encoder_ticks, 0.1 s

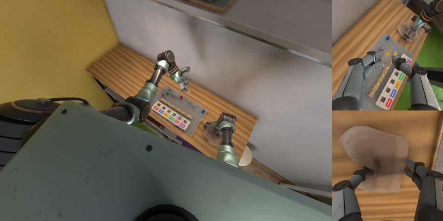R joints 10 -4 66 -4 -76 -70, 453 -206 23, 0 0 -100, 32 95 0, 82, tips 0 -51 146, 12 48 146, -12 48 146. L joints 32 -3 66 36 -96 25, 582 71 247, 0 -61 -79, -95 -26 20, 14, tips 0 15 145, 12 -15 146, -12 -17 146. Torso joints 923. Base. Head 22 64. Camera 109 23 865, 40 16 -90, 37 -93 0
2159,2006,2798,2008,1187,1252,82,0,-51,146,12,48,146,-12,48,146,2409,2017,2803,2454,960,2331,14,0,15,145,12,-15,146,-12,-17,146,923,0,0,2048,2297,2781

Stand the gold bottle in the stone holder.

2158,2007,2801,2009,1185,1251,79,0,-48,146,12,48,146,-12,49,146,2409,2017,2804,2454,960,2332,0,0,-5,135,12,-1,140,-12,0,140,923,0,0,2048,2296,2781
